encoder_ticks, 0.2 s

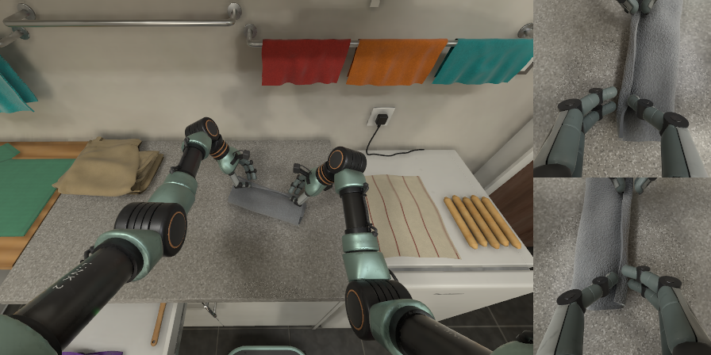R joints 23 -6 83 22 -92 18, 583 -89 203, 20 47 -86, 96 -25 9, 9, tips 0 -14 144, 12 7 144, -12 16 146. L joints 49 -6 39 27 -88 -13, 641 58 203, -3 -51 -86, -96 26 -12, 14, tips 0 16 144, 12 -15 146, -12 -16 145. Torso joints 840. Base. Head 0 50. Camera 132 0 837, 64 0 -77, 0 -100 0
2306,1981,2998,2298,1000,2256,9,0,-14,144,12,7,144,-12,16,146,2609,1981,2491,2356,1046,1896,14,0,16,144,12,-15,146,-12,-16,145,840,0,0,2048,2048,2621

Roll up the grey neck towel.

2303,1980,2997,2290,1017,2246,38,0,-29,145,12,23,147,-12,27,147,2599,1982,2507,2359,1061,1886,38,0,28,145,12,-27,146,-12,-27,146,840,0,0,2048,2048,2621
